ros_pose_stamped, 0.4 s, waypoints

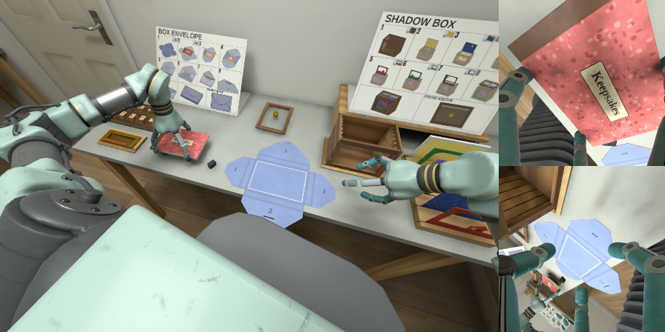R 489 -92 118, 19 58 -79, -95 -10 -31, 73, tips 0 -44 146, 39 22 147, -39 22 147. L 382 500 54, -7 -2 -100, 97 24 -8, 142, tips 0 98 138, 61 -37 150, -57 -37 148. Base. Head 29 53. Camera 90 38 581, 52 28 -81, 48 -88 0
right_pose: {position: {x: 0.4885, y: -0.0921, z: 0.1184}, orientation: {x: -0.734, y: 0.597, z: 0.116, w: 0.304}}
right_gripper: {position: 0.0732}
right_thumb: {thumb_x: 0.0000, thumb_y: -0.0443, thumb_z: 0.1462}
right_index: {index_x: 0.0388, index_y: 0.0223, index_z: 0.1465}
right_middle: {middle_x: -0.0388, middle_y: 0.0223, middle_z: 0.1465}
left_pose: {position: {x: 0.3824, y: 0.5003, z: 0.0540}, orientation: {x: -0.617, y: -0.786, z: 0.030, w: 0.024}}
left_gripper: {position: 0.1421}
left_thumb: {thumb_x: 0.0000, thumb_y: 0.0977, thumb_z: 0.1380}
left_index: {index_x: 0.0607, index_y: -0.0374, index_z: 0.1497}
left_middle: {middle_x: -0.0575, middle_y: -0.0366, middle_z: 0.1484}
base: {forward: 0.0000, left: 0.0000, turn_left: 0.000}
head: {pan: 0.501, tilt: 0.932}

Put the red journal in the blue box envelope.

right_pose: {position: {x: 0.4882, y: -0.0927, z: 0.1183}, orientation: {x: -0.733, y: 0.597, z: 0.116, w: 0.304}}
right_gripper: {position: 0.0736}
right_thumb: {thumb_x: 0.0000, thumb_y: -0.0446, thumb_z: 0.1462}
right_index: {index_x: 0.0387, index_y: 0.0221, index_z: 0.1461}
right_middle: {middle_x: -0.0387, middle_y: 0.0221, middle_z: 0.1461}
left_pose: {position: {x: 0.3947, y: 0.4054, z: 0.0640}, orientation: {x: -0.621, y: -0.783, z: 0.030, w: 0.025}}
left_gripper: {position: 0.1270}
left_thumb: {thumb_x: 0.0000, thumb_y: 0.0788, thumb_z: 0.1470}
left_index: {index_x: 0.0509, index_y: -0.0291, index_z: 0.1516}
left_middle: {middle_x: -0.0464, middle_y: -0.0266, middle_z: 0.1505}
base: {forward: -0.0002, left: 0.0000, turn_left: 0.000}
